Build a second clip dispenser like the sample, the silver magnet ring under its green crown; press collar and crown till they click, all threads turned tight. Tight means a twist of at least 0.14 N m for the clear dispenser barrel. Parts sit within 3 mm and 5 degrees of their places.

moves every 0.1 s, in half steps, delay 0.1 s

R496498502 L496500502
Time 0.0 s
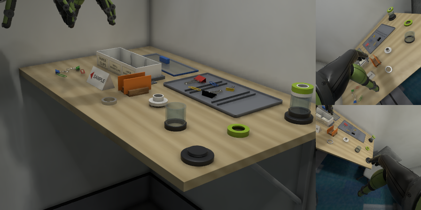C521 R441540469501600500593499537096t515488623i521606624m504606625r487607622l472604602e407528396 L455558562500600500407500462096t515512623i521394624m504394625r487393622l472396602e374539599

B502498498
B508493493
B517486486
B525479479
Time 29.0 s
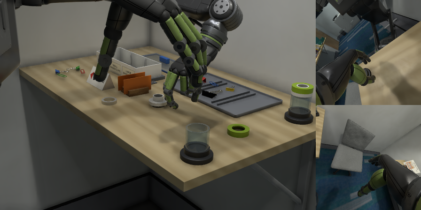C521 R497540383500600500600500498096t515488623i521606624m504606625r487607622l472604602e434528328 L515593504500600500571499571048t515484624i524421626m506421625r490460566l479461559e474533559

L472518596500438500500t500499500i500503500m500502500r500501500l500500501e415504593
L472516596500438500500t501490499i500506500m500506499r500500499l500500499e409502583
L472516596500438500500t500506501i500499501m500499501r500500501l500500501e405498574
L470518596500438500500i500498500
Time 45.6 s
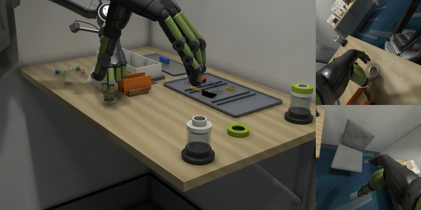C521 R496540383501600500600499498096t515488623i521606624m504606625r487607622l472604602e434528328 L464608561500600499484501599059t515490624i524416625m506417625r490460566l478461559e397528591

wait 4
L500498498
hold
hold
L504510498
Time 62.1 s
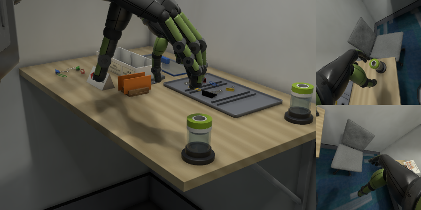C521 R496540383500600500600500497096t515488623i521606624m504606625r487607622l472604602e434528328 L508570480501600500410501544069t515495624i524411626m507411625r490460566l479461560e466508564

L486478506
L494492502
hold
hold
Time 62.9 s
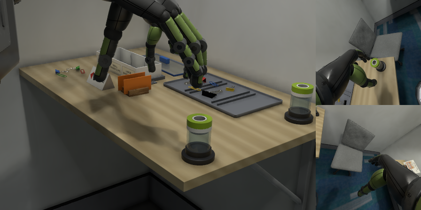C521 R497540383500600500600500498096t515488623i521606624m504606625r487607622l472604602e434528328 L507568480500600500410500544069t515495624i524411626m507411625r490460566l479461560e465507565

hold
hold
hold
hold
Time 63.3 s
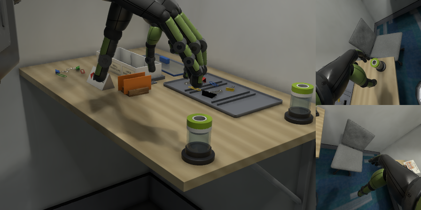C521 R497540383500600500600500498096t515488623i521606624m504606625r487607622l472604602e434528328 L507568480500600500410500544069t515495624i524411626m507411625r490460566l479461560e465507565

done
